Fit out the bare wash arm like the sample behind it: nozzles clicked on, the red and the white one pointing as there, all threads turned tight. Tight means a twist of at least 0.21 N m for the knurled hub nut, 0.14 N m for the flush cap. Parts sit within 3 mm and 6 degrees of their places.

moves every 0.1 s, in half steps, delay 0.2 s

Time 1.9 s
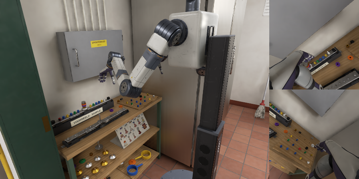C520 R543588600500600500423500564096t515488623i521606624m504606625r487607622l472604602e634577568 L445589546500600500577500436096t515512623i521394624m504394625r487393622l472396602e489575459

hold
L504504500
L521518496501502493500
L548538493502508483500
L578560486504512473500
L611574478506514463500e548534454
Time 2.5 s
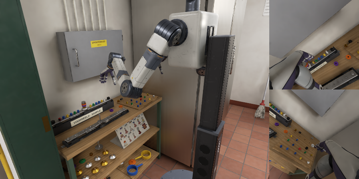C520 R543588600500600500423500564096t515488623i521606624m504606625r487607622l472604602e634577568 L450593545505600501575496434096t515512623i521394624m504394625r487393622l472396602e492576457

L639582468507516453500e561536443
L656576461509516448500e572534435
L666564456509516443500e580530433
L665546452509514443500e580524433
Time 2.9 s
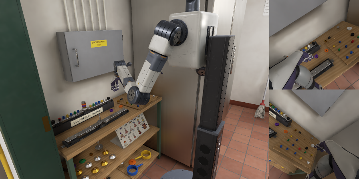C520 R543588600500600500423500564096t515488623i521606624m504606625r487607622l472604602e634577568 L478608539535593503564479426096t515512623i521394624m504394625r487393622l472396602e504584446

L657530450508510446500e577518435
L633516453508506451500e568510440
L606504460506506461500
L574498473506504472500
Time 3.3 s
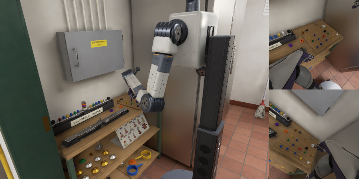C520 R543588600500600500423500564096t515488623i521606624m504606625r487607622l472604602e634577568 L511614530567574505547463420096t515512623i521394624m504394625r487393622l472396602e520587433

L542498485502502483500
L515500494
hold
hold
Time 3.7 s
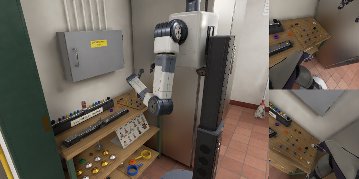C520 R543588600500600500423500564096t515488623i521606624m504606625r487607622l472604602e634577568 L521614526577564505540459418096t515512623i521394624m504394625r487393622l472396602e526588428

hold
hold
L504498500501500497500
L520496499502496490500
L543490496504490478500
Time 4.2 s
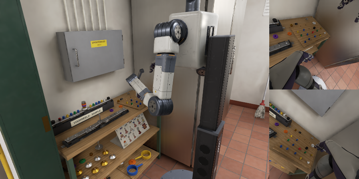C520 R543588600500600500423500564096t515488623i521606624m504606625r487607622l472604602e634577568 L521614526577563505540459418096t515512623i521394624m504394625r487393622l472396602e526588428

L565482491507484462500e553496468
L581470487509476448500e570490457
L588458483510470438500e585484451
L583448481509466432500e593476449
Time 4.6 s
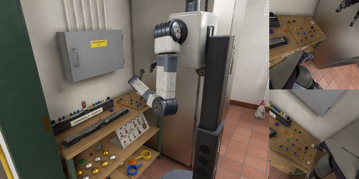C520 R543588600500600500423500564096t515488623i521606624m504606625r487607622l472604602e634577568 L534609525589542517537453420096t515512623i521394624m504394625r487393622l472396602e536587423

L567444481507466431500e592470452
L551444480504466435500e588464456
L533452481502468443500e574464461
L520460483500474453500e558468469
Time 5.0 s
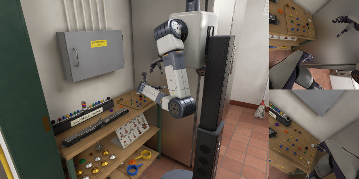C520 R543588599500600500423500564096t515488623i521606624m504606625r487607622l472604602e634576568 L548598522593501538532442425096t515512623i521394624m504394625r487393622l472396602e555581413

L510474488499482469500e540478481
L502488495501492484500
hold
hold
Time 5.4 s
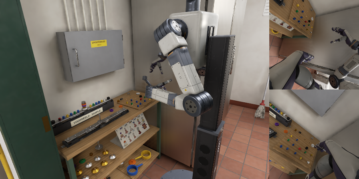C520 R543588599500600500423500564096t515488623i521606624m504606625r487607622l472604602e634577568 L551589520581475553525434430096t515512623i521394624m504394625r487393622l472396602e564576408

hold
hold
R532514483t500505501i500495501m500494500r500494500l500496502 L502500499
R562530468t500512501i500488501m500488500r500488500l500491505
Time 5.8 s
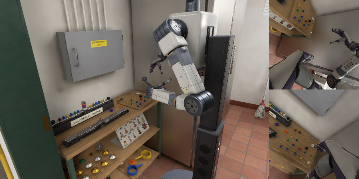C520 R543588600500600500423500564096t515488623i521606624m504606625r487607622l472604602e634577568 L551589520581474553525434429096t515512623i521394624m504394625r487393622l472396602e564576408

R579536456t500512501i500486501m500488500r500488500
R580536458t500512500i500489500m500488500r500488500l501494503
R578536459t500512500i500489500m500488500r500488500l501491503
R576538460t500512500i500489500m500488500r500488500l501490502
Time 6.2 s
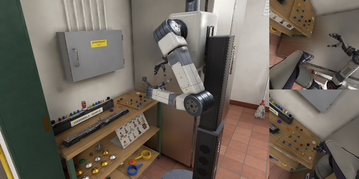C520 R555593593500600500423500564078t515500624i521592626m504594625r488594622l472596607e651573556 L551589520581474552525434429096t515512623i521394624m504394625r487393622l472396602e564576408

R573536459t500512500i500489500m500488500r500488500l500489501
R570534461t500511500i500488500m500488500r500488500l500488500
R546520476t500509500i500495500m500495500r500495500l500490500
Rt500502500i500495500m500495500r500496500l500495500
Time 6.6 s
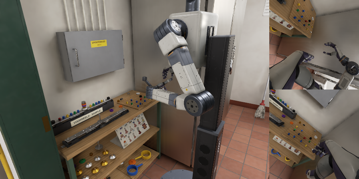C520 R570601585500600500423500564049t515515624i521578626m504579625r488579622l473583609e668563540 L551589520581474552525434429096t515512623i521394624m504394625r487393622l472396602e564576408

R500502500t500502500r500498500l500497500
Rt500503499i500496499
Rt501513497i500493498m500496499
Rt500501500i500501500m500499500
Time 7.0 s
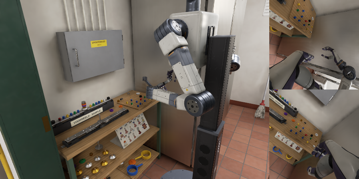C520 R574603583500600500423500564037t515520624i521572626m504572625r488573622l473575609e670562538 L551589520581474553525434429096t515512623i521394624m504394625r487393622l472396602e564576408

Ri500503501m500501500
R502500499
Rm500501500
hold
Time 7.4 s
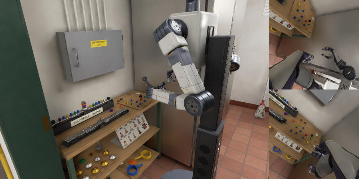C520 R575603583500600500423500564033t515523624i521571625m504571625r488573622l473574609e670562538 L551589520581474552525434429096t515512623i521394624m504394625r487393622l472396602e564576408

hold
hold
hold
B500501506
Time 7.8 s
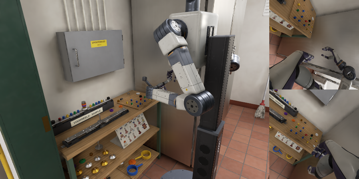C520 R575603583500600500423500564035t515522624i521572626m504572625r488573622l473574609e670562538 L551589520581474553525434429096t515512623i521394624m504394625r487393622l472396602e564576408

B500504517
B500507529
B500510540
B501512550
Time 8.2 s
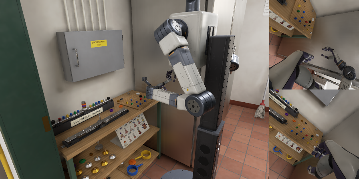C520 R571603582500600500421500561035t515522624i521572626m504572625r488573622l473574609e666562541 L549589518579475555527434430096t515512623i521394624m504394625r487393622l472396602e567576406

B501514559
B501515566
B503516571
B505518575
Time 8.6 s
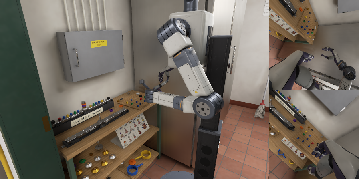C520 R546603572500600500411500545035t515522624i521572626m504572625r488573622l473574609e650562549 L537589505568475569540434437096t515512623i521394624m504394625r487393622l472396602e575576399

B505518576
B506518576
B507516572
B507515569
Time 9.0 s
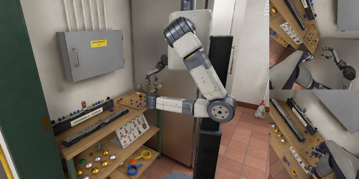C520 R519603555500600500403500524035t515522624i521572626m504572625r488573622l473574609e625562557 L525590488550475583553434448096t515512623i521394624m504394625r487393622l472396602e586576394

B507513562
B507511555
B506508545
B505506535
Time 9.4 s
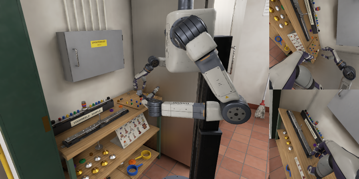C520 R500603539500600500400500506035t515522624i521572626m504572625r488573622l473574609e601562560 L518589474534475590562434458096t515512623i521394624m504394625r487393622l472396602e596576392

B503504524
B502502512
R503500501
hold
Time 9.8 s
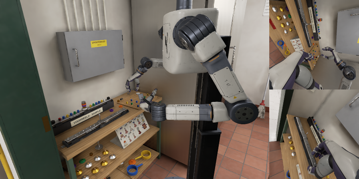C520 R490603529500600500400500496035t515522624i521572626m504572625r488573622l473574609e591562560 L515590467525474593566434464096t515512623i521394624m504394625r487393622l472396602e599576393

hold
hold
hold
hold
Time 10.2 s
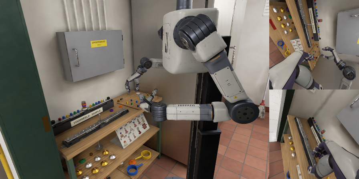C520 R490603530500600500400500496035t515522624i521572626m504572625r488573622l473574609e592562560 L515589467525475593566434464096t515512623i521394624m504394625r487393622l472396602e599576393

R497500499501498502500
R488502495502494504500
R477502490504488507500
R466502486508480511500
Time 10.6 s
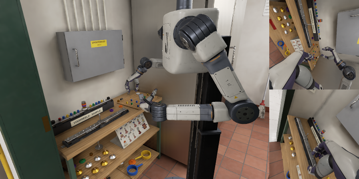C520 R490603529499600501400499495035t515522624i521572626m504572625r488573622l473574609e591562560 L515589467525474593566434464096t515512623i521394624m504394625r487393622l472396602e599576393

R456502480511472517500
R446502474516466521500e455502530
R440502471517462525500e446500535
R433500467522456529500e438498537
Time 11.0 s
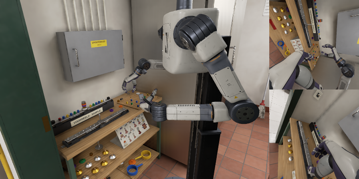C520 R482603526489599506403491479035t515522624i521572626m504572625r488573622l473574609e584563564 L515589467525474593566434464096t515512623i521394624m504394625r487393622l472396602e599576393

R432500465526450532500e433494540
R431502464532446535500e427488542
R431502464537440540500e422480545
R434502469540436542500e420470546
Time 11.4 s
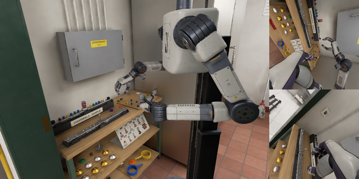C520 R467603519466593515418478447035t515522624i521572626m504572625r488573622l473574609e569562572 L515589467525474593566434464096t515512623i521394624m504394625r487393622l472396602e599576393

R441504477546434544500e420460546
R450504486551432546500e421450548
R458504497555430548500e423440547
R467502510560428550500
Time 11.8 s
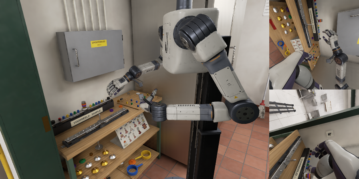C520 R453603513432571518458482411035t515522624i521572626m504572625r488573622l473574609e553555582 L515589467525474593566434464096t515512623i521394624m504394625r487393622l472396602e599576393

R476496524565424552500
R490490532568422552500
R504486543570420551500
R519488549572418551500
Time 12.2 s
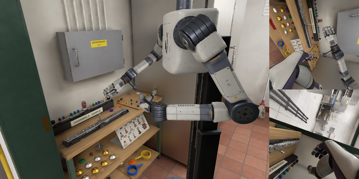C520 R445601515407537498510520402035t515522624i521572626m504572625r488573622l473574609e540539590 L515589467525474593566434464096t515512623i521394624m504394625r487393622l472396602e599576393

R533492559572418546500
R550498569571420540500
R562504585571420533500
R573510600570424526500
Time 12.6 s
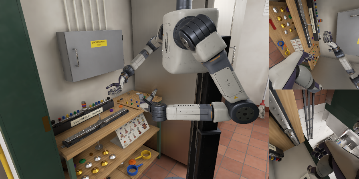C520 R452598526415515450542576451035t515522624i521572626m504572625r488573622l473574609e538521596 L515589467525474593566434464096t515512623i521394624m504394625r487393622l472396602e599576393

R580514614566428518500
R586516622561434509500e539436506 Le498500501
R592516624557440502500e547448504
R603514636557440497500e557456502
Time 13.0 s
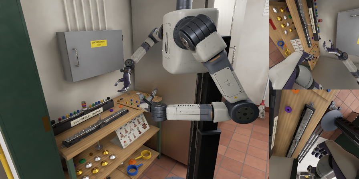C520 R467601545441532426541591506035t515522624i521572626m504572625r488573622l473574609e544506598 L515589467525474593566434464096t515512623i521394624m504394625r487393622l472396602e599576393

R609514630552448491500e560464498
R601510612541458488500e552474495
R597508598536464486500e554482495
R587504585530470484500e546490494
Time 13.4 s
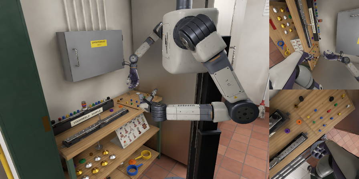C520 R488605571472561426531579553035t515522624i521572626m504572625r488573622l473574609e556498598 L515590467525474593566434464096t515512623i521394624m504394625r487393622l472396602e599576393

R580504571526476484500e544494493
R572504559521480484500e535498493
R561502547516484487500e530500493
R546502537512488489500e522502495
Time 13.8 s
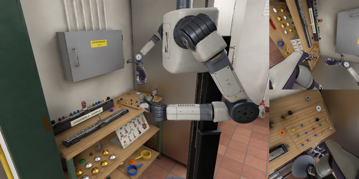C520 R508607589494577436526563573035t515522624i521572626m504572625r488573622l473574609e565496596 L515590467525474593566434464096t515512623i521394624m504394625r487393622l472396602e599576393

R534502525509492491500e514502497
R519500515504496495500e508500498
R509500504501498497500e506502499
Re500502500
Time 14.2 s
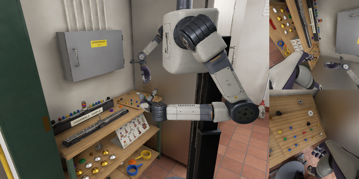C520 R517607596504582443525555580035t515522624i521572626m504572625r488573622l473574609e569496595 L515589467525474593566434464096t515512623i521394624m504394625r487393622l472396602e599576393

hold
hold
hold
hold
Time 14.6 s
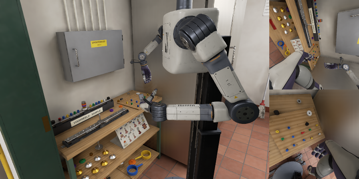C520 R518607596505582443524555580035t515522624i521572626m504572625r488573622l473574609e569496595 L515589467525474593566434464096t515512623i521394624m504394625r487393622l472396602e599576393

hold
R498500501
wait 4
L500502500
Re506506499 L500506500e500508500
L500512500e500512500
Re512510496 L500514500e500516500
